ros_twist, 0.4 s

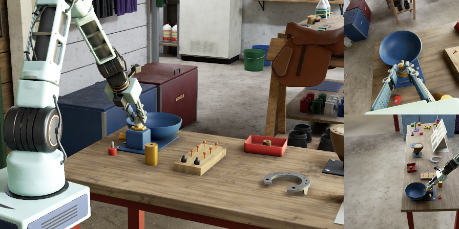R 632 129 935, 65 10 -75, 15 -99 0, 26. Base. Camera -882 -935 1470, 82 50 -27, 52 -85 1

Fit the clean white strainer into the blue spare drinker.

twist: {linear: {x: 0.000, y: -0.002, z: -0.001}, angular: {x: 0.00, y: 0.00, z: 0.00}}
gripper: {position: 0.053}
cmd_vel: {linear: {x: 0.000, y: 0.000}, angular: {z: 0.000}}
